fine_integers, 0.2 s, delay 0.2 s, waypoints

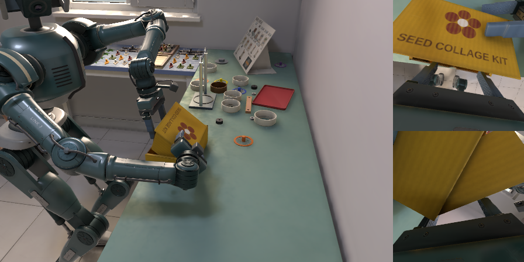R 563 -86 856, -19 97 -18, -67 1 74, 82. L 442 -43 878, 20 0 -98, -4 -100 -1, 94. Base. Camera 772 -913 1415, -19 84 -51, 98 22 0
56309,-8620,85557,-9624,19670,17542,8247,44191,-4286,87828,-31241,611,-3089,9359,0,0,0

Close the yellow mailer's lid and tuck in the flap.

56045,-8633,85306,-10388,19642,16981,8240,44036,-4300,86525,-31258,507,-2914,9359,9,6,1
